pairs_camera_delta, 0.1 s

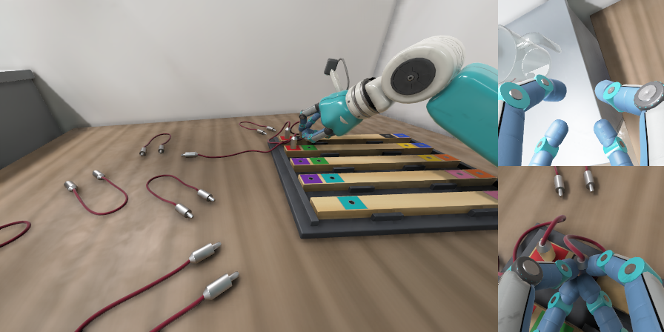R 136 -83 421, -40 19 90, 83 50 27, 0, tips 0 -11 122, 14 0 123, 0 3 118, -6 0 119. L -479 -338 111, -26 44 86, 83 -36 43, 35, tips 0 24 123, 24 0 123, 0 -24 123, -24 0 123. Base. Head -3 32. Camera 200, 0 -85 -52

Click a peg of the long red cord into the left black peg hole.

R: position x=+0 y=+4 z=+2 rotation rx=-0.4 ry=+0.1 rz=-0.1 grip=-1 thumb thumb_x=+0 thumb_y=+34 thumb_z=-32 index index_x=-45 index_y=+0 index_z=-54 middle middle_x=+0 middle_y=-35 middle_z=-44 ring ring_x=+36 ring_y=+0 ring_z=-44 | L: position x=+0 y=+0 z=+1 grip=-1 thumb thumb_x=+0 thumb_y=+0 thumb_z=+0 index index_x=+0 index_y=+0 index_z=+0 middle middle_x=+0 middle_y=+0 middle_z=+1 ring ring_x=+0 ring_y=+0 ring_z=+0 | base forward=+0 left=+0 turn_left=+0.0
